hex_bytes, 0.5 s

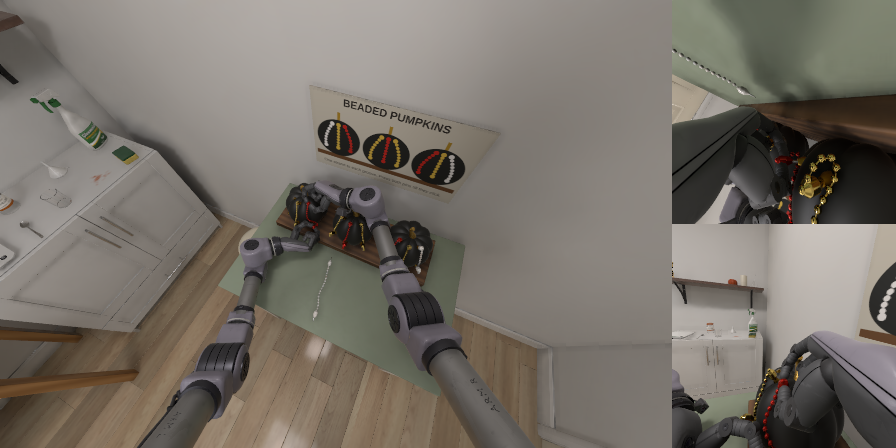R -94 612 429, -67 74 -7, -49 -37 79, 1, tips 15 36 108, 22 57 109, 5 45 62, -12 43 55, -28 40 51. L -73 686 392, 59 -19 79, -73 -54 42, 0, tips 13 -36 108, 22 -55 110, 5 -45 63, -12 -43 55, -28 -40 51. Base. Head 0 60. Camera 1592, 0 87 50, 100 0 0

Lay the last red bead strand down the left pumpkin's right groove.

81E7F87ED800800800FFF7F87ED808800811807800800800800800800800800800800800800800800800FFF800800800800800800800800800800800800800800800800800800800800
